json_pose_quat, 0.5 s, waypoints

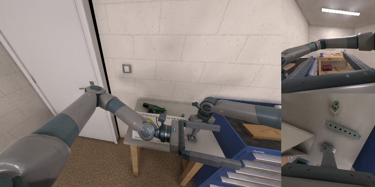R 618 -210 50, 0 0 -100, 35 -93 0, 0. L 383 -185 327, -2 -98 19, -99 5 15, 128. Base. Camera 139 26 635, 80 25 -55, 30 -96 0
{"right": {"position": [0.618, -0.210, 0.050], "rotation": [0.000, -0.984, -0.180, -0.002], "gripper": 0.000}, "left": {"position": [0.383, -0.185, 0.327], "rotation": [0.591, 0.479, -0.421, 0.494], "gripper": 0.128}, "base": [0.000, 0.000, 0.000]}

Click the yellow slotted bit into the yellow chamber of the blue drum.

{"right": {"position": [0.617, -0.211, 0.042], "rotation": [0.000, -0.984, -0.181, 0.000]}, "left": {"position": [0.417, -0.191, 0.253], "rotation": [0.506, 0.530, -0.334, 0.593]}}
